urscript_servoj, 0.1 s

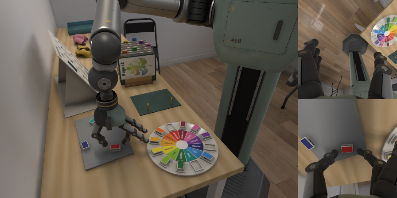R joints 108 39 -121 90 -71 14 9, 579 -277 44, 1 0 -100, -66 75 -1, 44, tips 0 -32 145, 23 102 129, 0 30 147, -23 102 129. L joints 155 33 -127 113 -75 49 -111, 443 199 319, 0 0 -100, 0 -100 0, 126, tips 0 76 145, 23 -74 147, 0 -74 147, -23 -74 147. Torso joints 646. Base. Camera 886 87 515, -68 -48 -56, -56 83 -3
servoj([1.8909, 0.6770, -2.1092, 1.5749, -1.2331, 0.2374, 0.1505]) # right
rq_move(166) # right
set_thumb([0.000, -0.032, 0.145]) # right
set_index([0.023, 0.102, 0.129]) # right
set_middle([0.000, 0.030, 0.147]) # right
set_ring([-0.023, 0.102, 0.129]) # right
servoj([2.7067, 0.5758, -2.2189, 1.9794, -1.3020, 0.8522, -1.9336]) # left
rq_move(0) # left
set_thumb([0.000, 0.076, 0.145]) # left
set_index([0.023, -0.074, 0.147]) # left
set_middle([0.000, -0.074, 0.147]) # left
set_ring([-0.023, -0.074, 0.147]) # left
set_torso([0.646])
set_base([0.000, 0.000, 0.0000])

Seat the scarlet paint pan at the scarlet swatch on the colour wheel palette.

servoj([1.8791, 0.6766, -2.1094, 1.5701, -1.2265, 0.2312, 0.1558]) # right
rq_move(185) # right
set_thumb([0.000, -0.027, 0.145]) # right
set_index([0.023, 0.103, 0.129]) # right
set_middle([0.000, 0.025, 0.147]) # right
set_ring([-0.023, 0.102, 0.130]) # right
set_base([0.000, 0.000, 0.0001])
